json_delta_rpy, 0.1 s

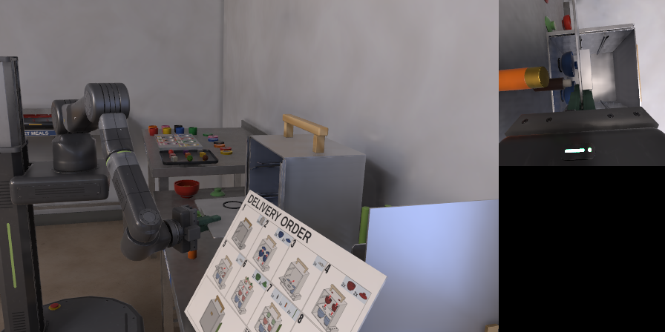R 455 -528 873, 91 41 0, 0 0 100, 4. Base. Camera 226 -1624 1306, 27 93 -24, 96 -27 3

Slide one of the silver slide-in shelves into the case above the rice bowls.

{"arm": {"position": {"x": 11.7, "y": -0.2, "z": -0.1}, "grip": 0.00}}
